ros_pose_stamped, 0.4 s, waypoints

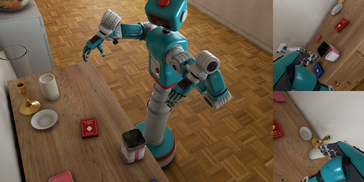R 416 14 246, 0 0 -100, 100 0 0, 63, tips 10 -8 81, 14 69 82, 3 70 83, -8 70 80, -19 69 68. L 240 340 232, 0 0 -100, -100 0 0, 63, tips 10 8 81, 14 -69 82, 3 -70 83, -8 -70 80, -19 -69 68. Camera 645 708 763, -39 -60 -70, -87 48 7
right_pose: {position: {x: 0.4165, y: 0.0139, z: 0.2464}, orientation: {x: -0.707, y: -0.707, z: 0.001, w: 0.000}}
right_gripper: {position: 0.0634}
right_thumb: {thumb_x: 0.0098, thumb_y: -0.0076, thumb_z: 0.0813}
right_index: {index_x: 0.0139, index_y: 0.0694, index_z: 0.0821}
right_middle: {middle_x: 0.0026, middle_y: 0.0698, middle_z: 0.0827}
right_ring: {ring_x: -0.0083, ring_y: 0.0701, ring_z: 0.0803}
right_little: {little_x: -0.0186, little_y: 0.0686, little_z: 0.0676}
left_pose: {position: {x: 0.2401, y: 0.3400, z: 0.2325}, orientation: {x: 0.707, y: -0.707, z: 0.000, w: 0.001}}
left_gripper: {position: 0.0634}
left_thumb: {thumb_x: 0.0099, thumb_y: 0.0076, thumb_z: 0.0813}
left_index: {index_x: 0.0139, index_y: -0.0694, index_z: 0.0821}
left_middle: {middle_x: 0.0026, middle_y: -0.0698, middle_z: 0.0827}
left_ring: {ring_x: -0.0083, ring_y: -0.0702, ring_z: 0.0802}
left_little: {little_x: -0.0186, little_y: -0.0687, little_z: 0.0676}

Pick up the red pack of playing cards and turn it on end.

right_pose: {position: {x: 0.4149, y: 0.0143, z: 0.2422}, orientation: {x: -0.707, y: -0.707, z: 0.001, w: 0.000}}
left_pose: {position: {x: 0.2393, y: 0.3397, z: 0.2282}, orientation: {x: 0.707, y: -0.707, z: 0.000, w: 0.001}}
